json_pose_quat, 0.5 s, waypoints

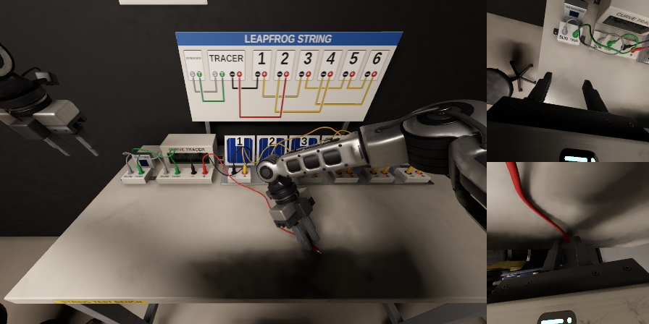R 350 -170 24, -52 -47 -71, 67 -74 0, 26. L 470 390 220, 27 0 -96, 0 -100 0, 59. Base. Head 0 37. Camera 127 0 440, 80 0 -60, 0 -100 0
{"right": {"position": [0.350, -0.170, 0.024], "rotation": [0.138, 0.862, 0.331, -0.357], "gripper": 0.026}, "left": {"position": [0.470, 0.390, 0.220], "rotation": [0.001, 0.991, -0.002, 0.134], "gripper": 0.059}, "base": [0.000, 0.000, 0.000], "head": [0.000, 0.644]}

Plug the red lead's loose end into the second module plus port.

{"right": {"position": [0.346, -0.174, 0.014], "rotation": [0.137, 0.863, 0.331, -0.357]}, "left": {"position": [0.470, 0.390, 0.219], "rotation": [0.000, 0.991, -0.002, 0.134]}}
